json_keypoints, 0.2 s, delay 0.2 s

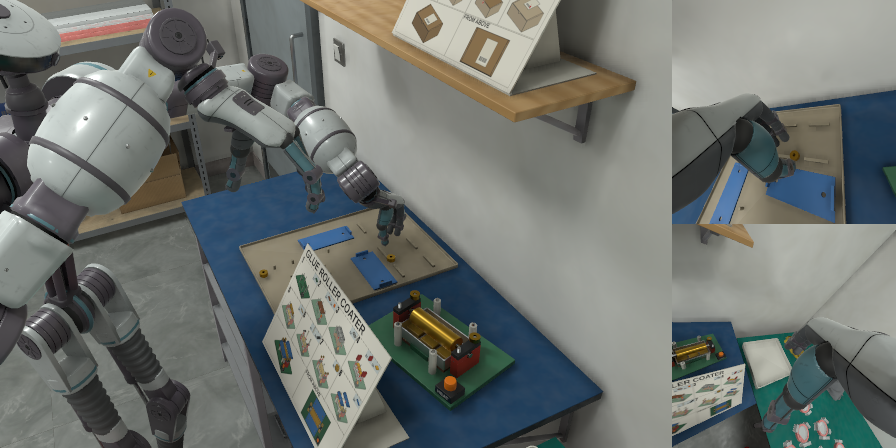R 637 -106 646, 0 1 -100, 100 0 0, 119, tips 21 -14 152, 30 130 154, 6 130 155. L 612 534 127, 1 -1 -100, -20 -98 1, 35, tips 22 -30 153, 30 -85 154, 6 -86 154. Base. Camera 1058 -808 1118, -34 76 -56, 92 38 -6
{"right": {"points": [636.7, -106.4, 766.2, 567.1, -105.7, 646.3, 706.1, -105.8, 646.1], "thumb": [21.3, -13.6, 151.9], "index": [29.9, 129.6, 153.6], "middle": [5.7, 130.3, 154.5]}, "left": {"points": [610.5, 535.8, 246.6, 606.7, 507.2, 126.9, 617.5, 560.8, 126.3], "thumb": [21.6, -30.3, 153.4], "index": [30.0, -85.2, 154.4], "middle": [5.5, -85.7, 154.2]}, "base": [0.0, 0.0, 0.000]}

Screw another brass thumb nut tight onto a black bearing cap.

{"right": {"points": [637.2, -106.3, 765.5, 567.3, -105.7, 645.7, 706.3, -105.8, 645.3]}, "left": {"points": [590.5, 566.3, 208.0, 587.9, 538.3, 88.2, 594.3, 592.7, 87.9], "thumb": [21.3, -30.1, 153.5], "middle": [5.3, -85.8, 154.9]}, "base": [-0.1, 0.1, 0.000]}
